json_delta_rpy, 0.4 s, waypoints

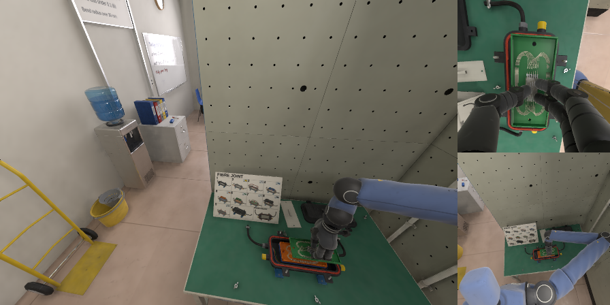R 509 -330 186, 0 -1 -100, -100 -1 0, 4, tips 0 -16 175, 15 11 177, -15 11 177. Base. Camera 144 4 930, 81 12 -57, 14 -99 -1

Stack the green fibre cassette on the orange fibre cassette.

{"arm": {"position": {"x": 8.1, "y": 32.8, "z": -19.1}, "rotation": {"roll": 0.3, "pitch": 0.1, "yaw": 0.0}, "grip": 0.00, "thumb": {"thumb_x": 0.0, "thumb_y": 22.9, "thumb_z": -12.0}, "index": {"index_x": 0.0, "index_y": -17.0, "index_z": -8.1}, "middle": {"middle_x": 0.0, "middle_y": -18.1, "middle_z": -9.0}}}
